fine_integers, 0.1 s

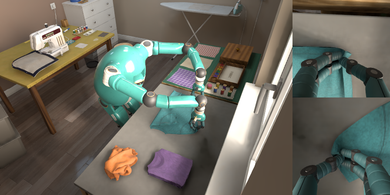R 655 -134 16, -2 0 -100, -100 1 2, 0, tips 0 -3 141, 12 8 144, -12 6 144. L 557 159 16, -2 -1 -100, 100 0 -2, 0, tips 0 5 141, 12 -6 144, -12 -7 144. Base. Camera 899 -1113 1066, -42 66 -62, 86 50 -5
65517,-13375,1552,21976,-22212,-249,0,0,-340,14069,1151,762,14418,-1152,619,14381,55684,15907,1566,-22224,-22118,244,0,0,485,14138,1152,-635,14401,-1151,-654,14436,0,0,0

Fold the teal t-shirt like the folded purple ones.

65515,-13371,1461,21980,-22194,-267,0,0,851,13492,1151,-550,13938,-1151,-561,13919,55656,15944,1407,-22206,-22105,256,0,0,-918,13490,1151,589,13926,-1151,613,13894,1,1,0
